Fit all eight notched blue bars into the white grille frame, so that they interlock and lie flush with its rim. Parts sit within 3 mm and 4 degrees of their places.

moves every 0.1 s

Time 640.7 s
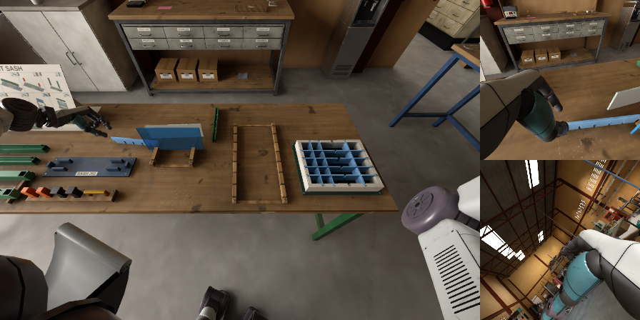C555 R659461268589485543537470412119t521486652i530630654m506630655e609594276 L347642392546589501506498400012t521465653i523419655m509446592e328540267 E524555

Li500499500
Lt500505501i500492501m499500505
Lt500520503i501480502m499497523
Lt500532502i505465501m498472550
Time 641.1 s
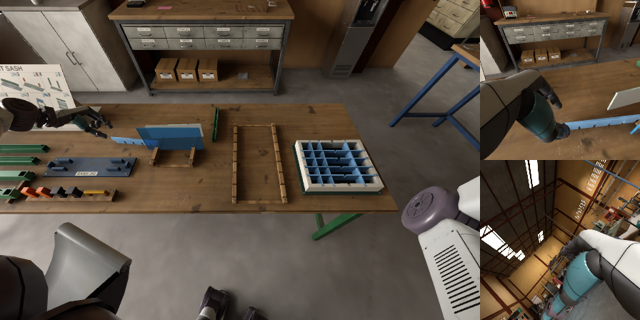C555 R659461268589485543537470412119t521486652i530630654m506630655e609594276 L347642392546589501506498400031t521477655i524405657m508446609e328540267 E524555

Lt500541498i508467500m500433554
Lt500531496i507476497m501436535
Li506485497m503454511
Lm502479500
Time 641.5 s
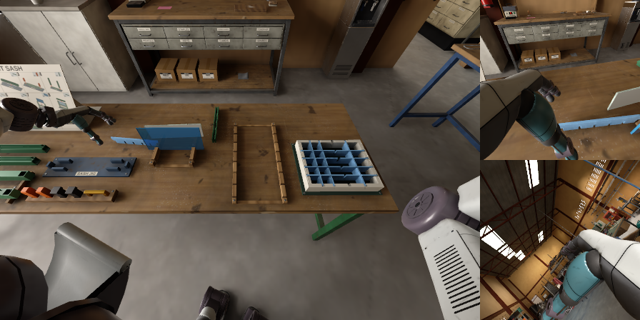C555 R659461268589485543537470412119t521486652i530630654m506630655e609594276 L347642392546589501506498400118t521513652i533372654m509376655e328540267 E524555

hold
L501500500t500499500i500504501m500502499
L504499500500501502500t500495501i500508501m500508500
L508499499500501504500t500492502i500511501m500511500
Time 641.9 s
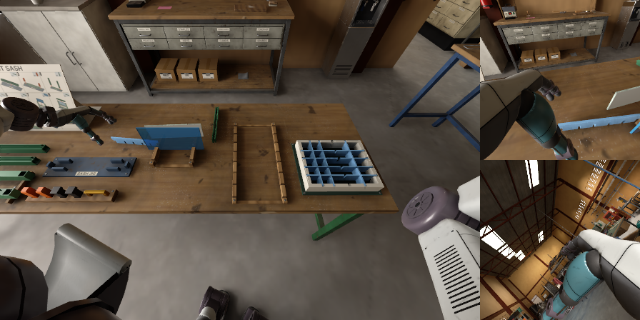C555 R659461268589485543537470412119t521486652i530630654m506630655e609594276 L348642392545589501505498400113t521510653i533377655m509377655e328539267 E524555

L510499499501501504500t500490501i500510500m500511500
L511499499501501504500t500489501i500510500m500511500
L510499499500502505500t500489500i500510500m500511500
L511499500500502505500t500490500i500510500m500511500
